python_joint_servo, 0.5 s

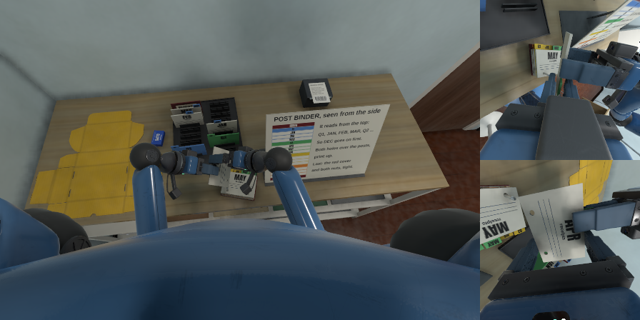R joints -24 -12 119 36 -71 24, 388 57 169, 26 72 -64, -11 68 73, 89. L joints 6 -15 128 45 -104 -5, 351 92 183, 11 -68 -73, -27 -73 63, 20. Torso joints 753. Base. Head 0 66. Camera 90 0 855, 41 0 -91, 0 -100 0
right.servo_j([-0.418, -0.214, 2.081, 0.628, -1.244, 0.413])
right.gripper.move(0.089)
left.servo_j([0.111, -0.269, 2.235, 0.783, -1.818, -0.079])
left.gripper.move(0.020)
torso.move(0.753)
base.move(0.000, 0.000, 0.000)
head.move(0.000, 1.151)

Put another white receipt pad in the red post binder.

right.servo_j([-0.405, -0.219, 2.074, 0.638, -1.242, 0.394])
right.gripper.move(0.079)
left.servo_j([0.160, -0.259, 2.266, 0.802, -1.877, -0.082])
